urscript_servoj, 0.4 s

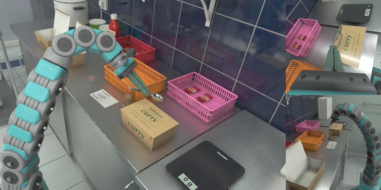R joints -42 3 9 8 106 -37 71, 530 -126 1040, 41 -60 -69, -91 -29 -29, 1. Torso joints 207. Camera 39 -673 1535, 54 62 -57, 79 -61 8
servoj([-0.7281, 0.0530, 0.1519, 0.1434, 1.8508, -0.6477, 1.2469])
rq_move(251)
set_torso([0.207])

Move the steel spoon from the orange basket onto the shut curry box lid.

servoj([-0.6676, 0.0678, 0.1741, 0.1005, 1.7801, -0.6706, 1.1289])
rq_move(255)
